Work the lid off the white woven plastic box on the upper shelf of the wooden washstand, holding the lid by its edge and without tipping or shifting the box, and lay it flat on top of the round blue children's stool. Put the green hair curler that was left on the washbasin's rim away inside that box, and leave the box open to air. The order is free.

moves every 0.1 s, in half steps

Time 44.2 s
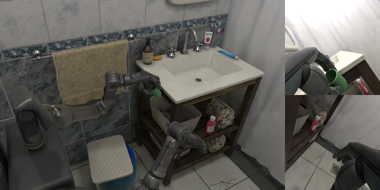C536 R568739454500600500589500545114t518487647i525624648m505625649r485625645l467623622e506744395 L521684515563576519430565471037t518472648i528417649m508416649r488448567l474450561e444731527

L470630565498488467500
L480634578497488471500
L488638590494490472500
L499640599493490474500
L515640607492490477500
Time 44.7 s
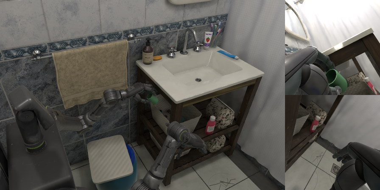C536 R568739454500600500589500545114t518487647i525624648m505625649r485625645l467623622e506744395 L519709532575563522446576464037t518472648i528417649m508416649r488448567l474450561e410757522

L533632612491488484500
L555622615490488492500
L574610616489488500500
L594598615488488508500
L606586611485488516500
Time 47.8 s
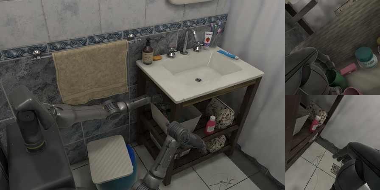C536 R568739454500600500589500545114t518487647i525624648m505625649r485625645l467623622e506744396 L558783585514598510420517443037t518472648i528417649m508417649r488448567l474450561e458724519

hold
L497498497
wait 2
Lt501493499i500503499m500502499
Lt500501500i500501500m500501500
Li500499500m500499500
Lt500501500
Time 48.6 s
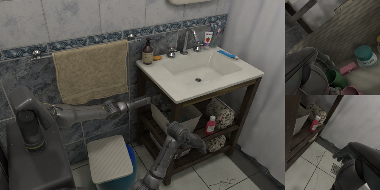C536 R568739454500600500589500545114t518487647i525624648m505625649r485625645l467623622e506744396 L557784586514599510420517443040t518474648i528416649m508416649r488448567l474450561e458724519

Lt500501500i500499500m500499500
Li500499500m500499500
Lt500505500i500495500m500494500r500500501
Lt500506500i500494500r500500504l500500503
Lt500504500r500503507l501502506
Li500498500r500505506l501503507
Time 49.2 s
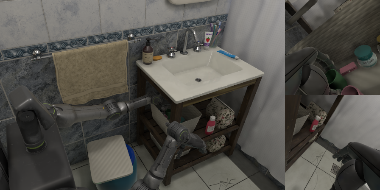C536 R568739454500600500589500545114t518487647i525624648m505625649r485625645l467623622e506744396 L557784586514598510420517443052t518479648i528410649m508410649r488449571l474451564e458724519

Lr500502506l501502504
Lr500501505l500500502
L497492497l500500502
L499486497
L499474497501500498500r500500501
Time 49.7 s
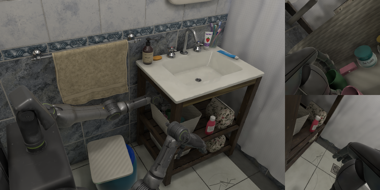C536 R568739454500600500589500545114t518487647i525624648m505625649r485625645l467623622e506744396 L558783586514598510420517443052t518479648i528409649m508409649r488452578l474453569e458724519

L501460496501500496500l501500501
L504446495503500493500
L508434490503500486500l501501501
L510424485505498476500
L509416478506498468500
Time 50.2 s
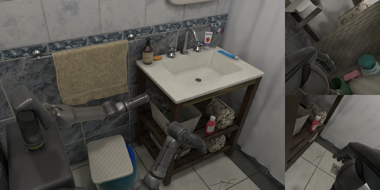C536 R568739454500600500589500545114t518487647i525624648m505625649r485625645l467623622e506744396 L559774585521597512421524443052t518479648i528409649m508409649r488452579l475454570e454728520

L498414471507496460500
L484414464507498455500
L468414457506498453500
L450416448507500451500
L434414439508502452500
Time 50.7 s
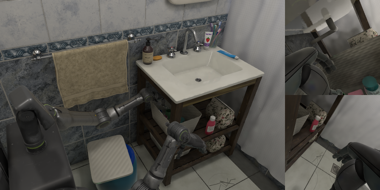C536 R568739454500600500589500545114t518487647i525624648m505625649r485625645l467623622e506744395 L557757579547587517433548443052t518479648i528409649m508409649r488452579l475454571e439744520

L417414428510504454500
L404412421513504458500
L396414411513506462500
L390418404513508467500
L388424402513510473500
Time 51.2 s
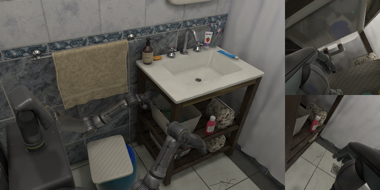C536 R568739454500600500589500545114t518487647i525624648m505625649r485625645l467623622e507744395 L541740564569569523448569450052t518479648i528409649m508409649r488452579l475454571e416759518

L394430404513510479500
L416444419510508485500
L439458437508506490500
L465474463
L482486480
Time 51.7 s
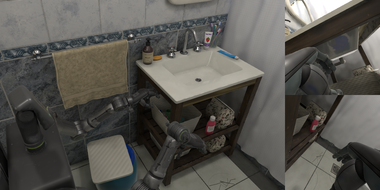C536 R568739454500600500589500545114t518487647i525624648m505625649r485625645l467623622e507744395 L526729549577560524453577457052t518479648i528409649m508409649r488452579l475454571e402765516

L492494493500502500500
hold
hold
hold
hold
